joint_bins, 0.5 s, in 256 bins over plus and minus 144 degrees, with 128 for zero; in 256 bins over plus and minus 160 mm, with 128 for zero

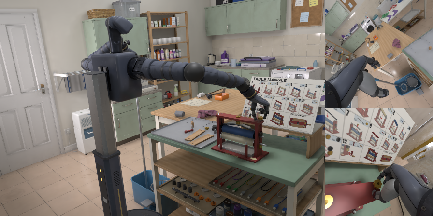R joints 54 89 -73 78 70 -40 38, 470 -680 235, -1 0 -100, 81 -58 -1, 21, tips 15 22 124, 15 72 125, 6 43 74, -10 40 66, -22 40 59. L joints 76 83 -38 128 86 -94 42, 410 345 512, 0 1 -100, -100 0 0, 75, tips 15 -2 125, 24 -92 125, 6 -92 126, -10 -40 66, -21 -40 59. Torso joints 902. Base. Camera -815 -1355 701, 63 73 -26, 74 -67 -8

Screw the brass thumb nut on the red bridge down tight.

127 126 130 116 167 127 68 56 128 128 128 128 128 128 128 128 128 128 128 128 129 127 129 128 128 128 128 128 128 128 200 128 128 128 128 128 128 128 128 128 128 128 128 128 128 128 128 128 128 128
